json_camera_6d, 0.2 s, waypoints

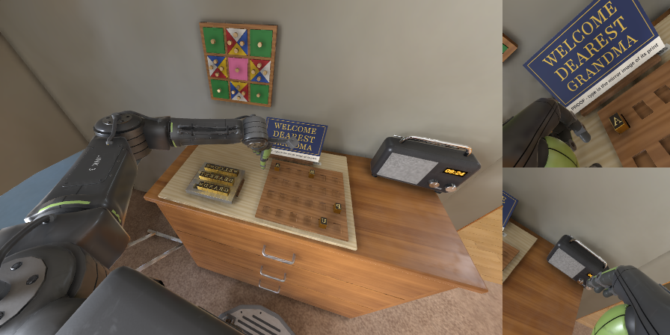R 446 4 253, 0 71 71, 40 -65 65, 96, tips 15 -12 123, 21 106 124, 4 106 125, -13 107 122, -28 104 102. L 50 -21 666, 0 71 71, -28 68 -68, 16, tips 15 -25 124, 15 -69 125, 6 -43 74, -10 -40 66, -21 -39 59. Base. Head 24 45. Camera 535, 0 -71 -71
{"right": {"position": [0.446, 0.004, 0.253], "rotation": [-0.917, -0.282, 0.282, 0.399, -0.647, 0.649], "gripper": 0.096, "thumb": [0.015, -0.012, 0.123], "index": [0.021, 0.106, 0.124], "middle": [0.004, 0.106, 0.125], "ring": [-0.013, 0.107, 0.122], "little": [-0.028, 0.104, 0.102]}, "left": {"position": [0.050, -0.021, 0.666], "rotation": [0.960, 0.199, -0.196, -0.279, 0.678, -0.680], "gripper": 0.016, "thumb": [0.015, -0.025, 0.124], "index": [0.015, -0.069, 0.125], "middle": [0.006, -0.043, 0.074], "ring": [-0.010, -0.040, 0.066], "little": [-0.021, -0.039, 0.059]}, "base": [0.000, 0.000, 0.000], "head": [0.410, 0.784]}

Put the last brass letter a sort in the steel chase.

{"right": {"position": [0.446, 0.004, 0.253], "rotation": [-0.917, -0.282, 0.283, 0.399, -0.647, 0.649], "gripper": 0.096, "thumb": [0.015, -0.012, 0.123], "index": [0.021, 0.106, 0.124], "middle": [0.004, 0.106, 0.125], "ring": [-0.013, 0.107, 0.122], "little": [-0.028, 0.104, 0.102]}, "left": {"position": [0.084, -0.027, 0.676], "rotation": [0.958, 0.199, -0.208, -0.288, 0.677, -0.677], "gripper": 0.017, "thumb": [0.015, -0.025, 0.124], "index": [0.015, -0.068, 0.125], "middle": [0.006, -0.043, 0.074], "ring": [-0.010, -0.040, 0.065], "little": [-0.021, -0.039, 0.059]}, "base": [0.000, 0.000, 0.000], "head": [0.409, 0.784]}
